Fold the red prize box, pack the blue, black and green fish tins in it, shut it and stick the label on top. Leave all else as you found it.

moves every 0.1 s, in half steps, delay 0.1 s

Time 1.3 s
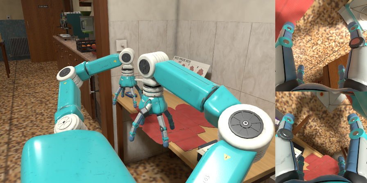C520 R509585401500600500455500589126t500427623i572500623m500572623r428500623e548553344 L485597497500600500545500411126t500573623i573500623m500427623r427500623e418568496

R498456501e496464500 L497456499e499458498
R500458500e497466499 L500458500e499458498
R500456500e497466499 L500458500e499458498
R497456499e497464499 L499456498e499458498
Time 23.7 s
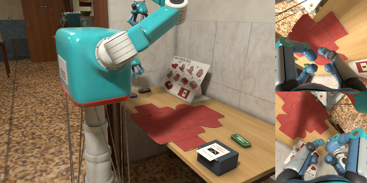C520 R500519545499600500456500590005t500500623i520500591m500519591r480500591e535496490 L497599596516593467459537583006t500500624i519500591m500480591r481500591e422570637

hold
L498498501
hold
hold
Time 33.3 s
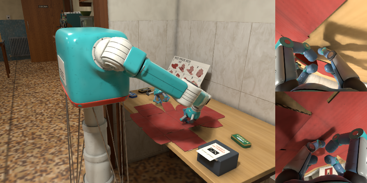C520 R569651535479588543461453579002t500503621i520500591m500519591r480500591e545575456 L541649597524584451464554576006t500500623i519500591m500480591r481500591e459585611

Rt500493504 L518494460
Rt500493504 L517484461
Rt500492504 L510470476
Rt500492505 L507460481
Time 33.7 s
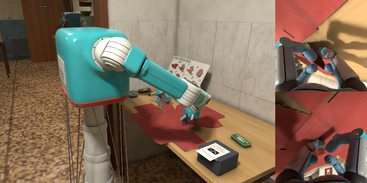C520 R569651535479588543461453579003t500503622i520500591m500519591r480500591e545575456 L544645590524584451464554576006t500500623i519500591m500480591r481500591e461585609

Rt500491505 L510456476
R499502497t500491505 L517458466502500501500e512486503
L520464459505500503500
Rt500490505 L525474450507500504500
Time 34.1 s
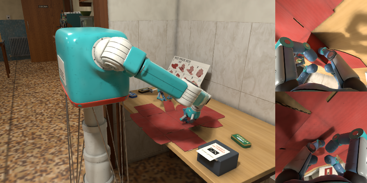C520 R569651535479588543461452579003t500502622i520500591m500519591r480500591e545575456 L547638584523585453463553577007t500501624i519500591m500480591r481500591e463583610

L526484443506500505500
L526498443506500505500
Rt500489505 L525512445507500504500
L523524449t500498499
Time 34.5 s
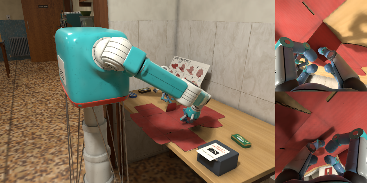C520 R569650535479588543461452579003t500502622i520500591m500519591r480500591e545575456 L553638572521588457462547579007t500501624i519500591m500480591r481500591e470582603

Rt500488505 L519534456
L516542468
R502498492t500488505 L511542478
R513466469502500501500 L503526488
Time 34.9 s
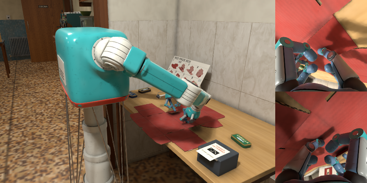C520 R569650535479588543461452579006t500500623i520500591m500519591r480500591e545574455 L556646565520588458462547580005t500499623i519500591m500480591r481500591e475582594

R526432437505502503500t500489505 L500508496
R542424405507500504500t500501500 Lt500502500
R552444385507500504500t500508497 Lt500503501
R555484384507500504500t500509496 Lt500503501
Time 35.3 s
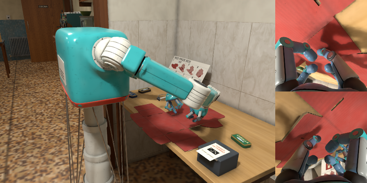C520 R579637514478585547463448577010t500496625i520500591m500519591r480500591e549569435 L556647565521588458462547580004t500498621i519500591m500480591r481500591e475582593

R548522401505498503500t500506497
R533548434504498502500
R514556471502500501500 Lt500503502
R504546493
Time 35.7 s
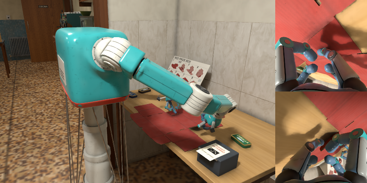C520 R585646502476584549463445575006t500499623i520500591m500519591r480500591e547573432 L556647565521588458462547580004t500498621i519500591m500480591r481500591e475582593

R499530502
R488514521 Lt500504503
R480500537e503498517
R483482534 Lt500505503
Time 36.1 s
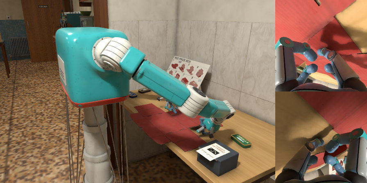C520 R583650506476584549464445575006t500500623i520500591m500519591r480500591e546575436 L556647565521588458462547580004t500498622i519500591m500480591r481500591e475582593

R487470522 Lt500506503
R488460516
R487456522 Lt500507504
R483458534498500499500
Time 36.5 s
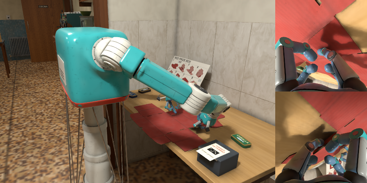C520 R580642512477584549463446576006t500499623i520500591m500519591r480500591e548572434 L556647565521588458462547580005t500498622i519500591m500480591r481500591e475582593

R477464542495500497500 Lt500507504
R474474549495500497500t500501500
R471482555493500496500
R471498555493500496500 Lt500508504
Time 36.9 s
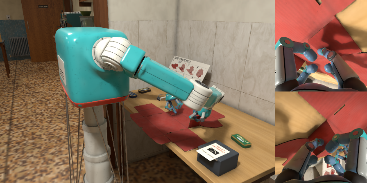C520 R575638523479587545462451578006t500499624i520500591m500519591r480500591e550569439 L556647565521588458462547580005t500499623i519500591m500480591r481500591e475582593

R471510555493500496500
R474526548t500502499
R479534543498500499500
R484542532 Lt500508504
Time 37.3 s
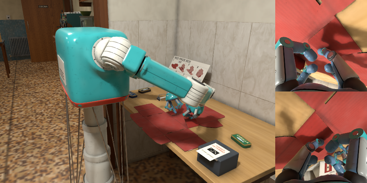C520 R570644532480588542462453579005t500501623i520500591m500519591r480500591e548572449 L557647565521588458462547580005t500499623i519500591m500480591r481500591e475582593

R488542521 Lt500509504
R494528508
R499502497e503496499 L496494505t500509505
R512460470502500501500t500497501 L482460531498500499500
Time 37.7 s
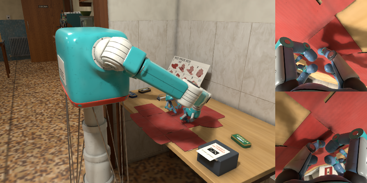C520 R569649534480588542462453579002t500503622i520500591m500519591r480500591e546574453 L556646565521588458462547580007t500501624i519500591m500480591r481500591e475582593

R526424439504500502500t500497501 L466426561496500498500
R527418413505500503500t500497501 L447418576496500498500t500501500
R515436401505500503500t500499501 L431436573496500498500t500495497
R482466395505500503500 L405466549495500497500t500493496
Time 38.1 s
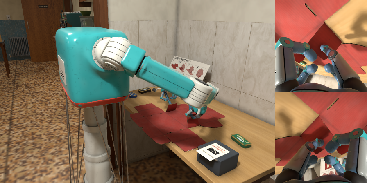C520 R574634518479587545463450578006t500500623i520500591m500519591r480500591e550567433 L546632579522587455462550578012t500506626i519500591m500480591r481500591e462583610

R444490397505500503500e481486379 L380490521495502497500
R423502393505498503500 L366502505495502497500
R420504405505498503500 L369506500493500496500
R409512462501500503500 L373520487
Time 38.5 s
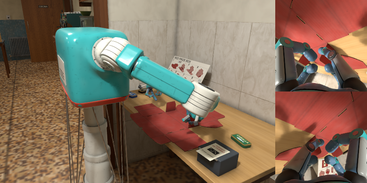C520 R558634495477584549463447576006t500500623i520500591m500519591r480500591e544564408 L517633582524584451463554576007t500501623i519500591m500480591r481500591e435589620

R397520523496500500500 L378532476495500497500
R390526555493500496500 L381540470495502497500
R390526560493500496500 L390538470
R390524560493500496500 L430522479498500499500
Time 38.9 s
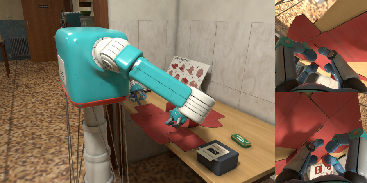C520 R535640506479587544462451578006t500500623i520500591m500519591r480500591e543571412 L493641576525582449465557574007t500501623i519500591m500480591r481500591e411592620

R398522557495500497500
R437514538496500498500 L499500502
R478504514
hold
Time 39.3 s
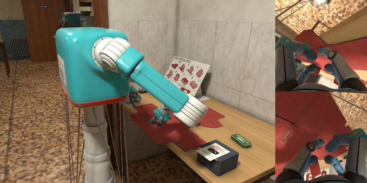C520 R524643513480588542461453579005t500500623i520500591m500519591r480500591e541578420 L492642576525582449465557574007t500501623i519500591m500480591r481500591e407592620

hold
hold
hold
hold
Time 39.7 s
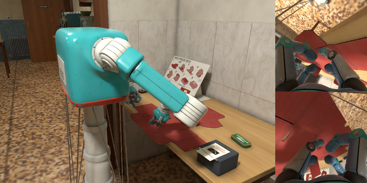C520 R524643513480588542461453579005t500500623i520500591m500519591r480500591e541578420 L492641576525582449465557574007t500501623i519500591m500480591r481500591e407592620

R499496497
hold
hold
hold
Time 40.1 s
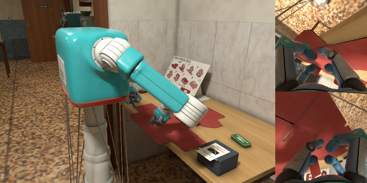C520 R524642513480588542461453579005t500500623i520500591m500519591r480500591e541578420 L492641576525582449465557574007t500501623i519500591m500480591r481500591e407592620

R499518502 L482520491504502502500
R499536502500502500500 L469542485505502503500
R497540501 L478556482504500502500
R500534500 L497556483
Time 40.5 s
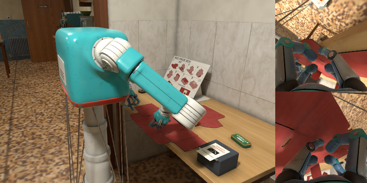C520 R524649513480588543462453580005t500500623i520500591m500519591r480500591e539581421 L488649573524584451465555576007t500501623i519500591m500480591r481500591e405594617

R500520500 L512534470
L520508459
Rt500496502 L516484468
Rt500495503 L508470484
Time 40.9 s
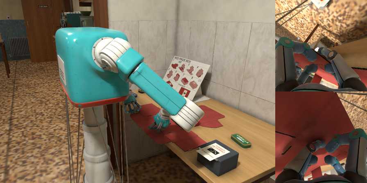C520 R524651513480588543462453580002t500504621i520500591m500519591r480500591e538582421 L491652566524584451465555576007t500501623i519500591m500480591r481500591e409598613

Rt500494503 L503458495
Rt500493504 L501450494t500499500
L504450487
Rt500492504 L510452476
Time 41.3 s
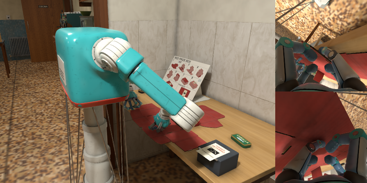C520 R524651513480588543462453580002t500503621i520500591m500519591r480500591e538582421 L491644565524584451464555576008t500502624i519500591m500480591r481500591e410596615

Rt500491505 L517458466502500501500t500497498
Rt500491505 L521464457505500504500
Rt500490505 L525474450507500504500t500496498
Rt500490505 L525484445507500504500t500497498
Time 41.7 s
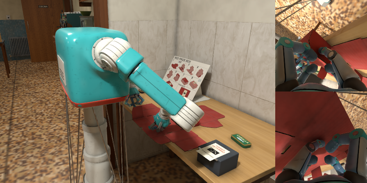C520 R524651513480588543462453579003t500502622i520500591m500519591r480500591e538582421 L496637554522586454463551578007t500500623i519500591m500480591r481500591e419598613

L525498445507500504500t500497498e550522462
Rt500489506 L526510446507500504500e545522458
L524524452
Rt500489506 L521536457
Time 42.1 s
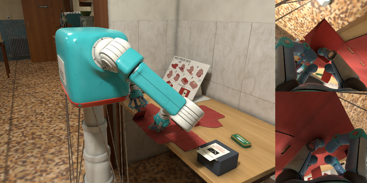C520 R524650513480588543462453579003t500502622i520500591m500519591r480500591e538582421 L501639545520588458463547580005t500498622i519500591m500480591r481500591e428602605

Rt500488506 L514544467
R495498491 L509542478t500500501
R482466455501500503500t500487506 L505526489t500501501
R471432414505500504500 Lt500502501
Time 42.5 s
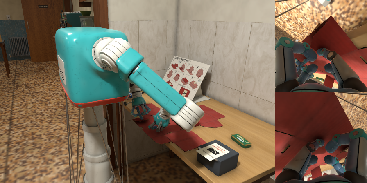C520 R522646507479588544463452579013t500492627i520500591m500519591r480500591e538580417 L504648540520588457463547580004t500498622i519500591m500480591r481500591e430605600

R497426387509500504500t500499500 Lt500502501
R534446381509500504500t500508496 Lt500502501
R552484385507500504500t500509496 Lt500502501
R550520402505500503500t500507497
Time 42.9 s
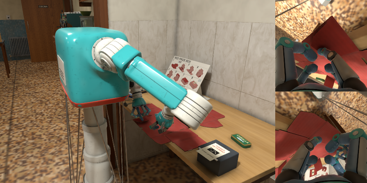C520 R528638483477584549464446576008t500498624i520500591m500519591r480500591e535562394 L504647540521588457463547580005t500499622i519500591m500480591r481500591e430605600

R532548435 Lt500502501
R516560468
R504568491 Lt500502502
R501566503 Lt500503502
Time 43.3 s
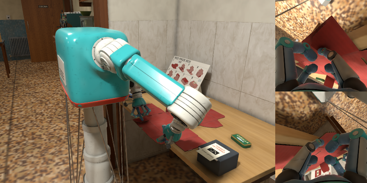C520 R532652476477584549464446576005t500500623i520500591m500519591r480500591e532564391 L504647540521588457463547580005t500499623i519500591m500480591r481500591e430605600

R489540523
R479510539 L498500499
R484486532
R492470516
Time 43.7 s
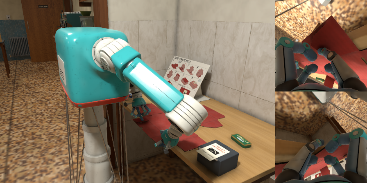C520 R529654482477584549464446576005t500500623i520500591m500519591r480500591e533570396 L503647540521588457463547580005t500499623i519500591m500480591r481500591e430605600

R496458505 Lt500504502
R496452505
R494450513
R489452523t500501499 Lt500505502
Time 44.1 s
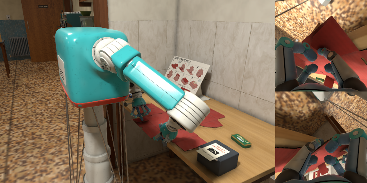C520 R528644485477584549464446576007t500499624i520500591m500519591r480500591e534566394 L503647540521588457463547580005t500499623i519500591m500480591r481500591e430605600

R481458533498500499500
R477464542496498498500t500502498
R475472550495500497500 Lt500505503
R474484554493500496500t500503498
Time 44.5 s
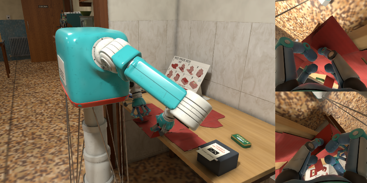C520 R524638493478586547463448577007t500499624i520500591m500519591r480500591e537568399 L503647540521588457463547580006t500500623i519500591m500480591r481500591e430605600

R474498554493500496500
R474512552493500496500
R476524548
R479534543498500499500
